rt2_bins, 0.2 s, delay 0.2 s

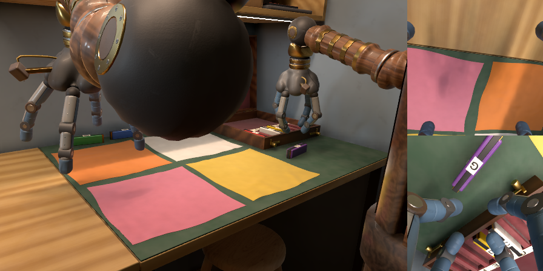R 522 -255 77, 7 -10 -99, 98 21 5, 54, tips 0 -37 179, 37 0 179, 0 37 179, -37 0 179. L 438 386 128, 14 2 -99, 40 91 8, 195, tips 0 110 179, 110 0 179, 0 -110 179, -110 0 179. Base. Camera -223 471 324, 85 -46 -28, -47 -88 3

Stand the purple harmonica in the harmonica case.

0 120 133 128 127 131 106 185 128 128 128 128 128 128 128 128 128 128 128 128 128 128 128 128 128 128 0 128 128 128 128 128 128 128 128 128 128 128 128 128 128 128
